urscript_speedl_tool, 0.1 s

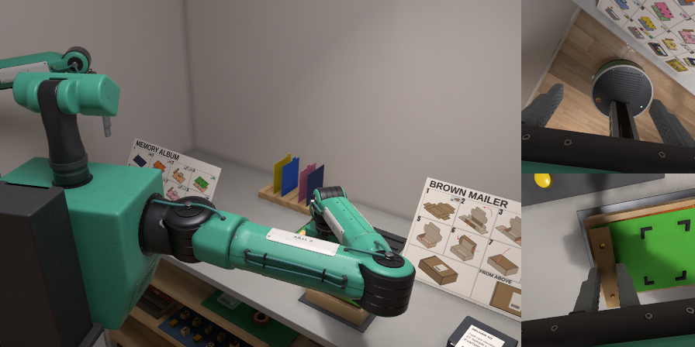R 176 801 1039, 0 100 -1, 79 -1 -61, 21. L -514 499 1300, 0 100 0, 98 0 -22, 110. Base. Camera 893, 0 44 90, 100 0 0

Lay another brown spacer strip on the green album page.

speedl(in_tool([0.000, 0.004, 0.014, 0.00, 0.00, 0.00]), a=5) # right
rq_move(227) # right
speedl(in_tool([0.000, 0.000, 0.000, 0.00, 0.00, 0.00]), a=5) # left
rq_move(0) # left
set_base([0.000, 0.000, 0.00])
